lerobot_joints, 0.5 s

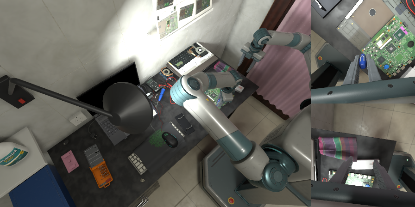R joints 68 61 -58 122 87 -106 -32, 497 -347 147, 0 0 -100, -100 1 0, 60. L joints 111 8 -114 120 99 -63 156, 434 -30 120, 1 0 -100, 77 -64 0, 19. Torso joints 626. Base. Camera 252 577 1131, 39 -27 -88, -65 -76 -5
{"right_j1.pos": 67.5, "right_j2.pos": 61.0, "right_j3.pos": -58.0, "right_j4.pos": 121.8, "right_j5.pos": 86.9, "right_j6.pos": -105.9, "right_j7.pos": -32.0, "right_grip.pos": 47, "left_j1.pos": 110.8, "left_j2.pos": 8.0, "left_j3.pos": -113.8, "left_j4.pos": 119.7, "left_j5.pos": 98.6, "left_j6.pos": -62.8, "left_j7.pos": 155.8, "left_grip.pos": 15, "t1.pos": 625.7, "forward.pos": 0.0, "left.pos": 0.0, "turn_left.pos": 0.0}

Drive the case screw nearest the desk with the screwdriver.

{"right_j1.pos": 67.5, "right_j2.pos": 61.0, "right_j3.pos": -58.0, "right_j4.pos": 121.8, "right_j5.pos": 86.9, "right_j6.pos": -105.9, "right_j7.pos": -32.0, "right_grip.pos": 47, "left_j1.pos": 110.8, "left_j2.pos": 8.1, "left_j3.pos": -113.7, "left_j4.pos": 119.8, "left_j5.pos": 98.6, "left_j6.pos": -62.8, "left_j7.pos": 155.8, "left_grip.pos": 0, "t1.pos": 625.7, "forward.pos": 0.0, "left.pos": 0.0, "turn_left.pos": 0.0}
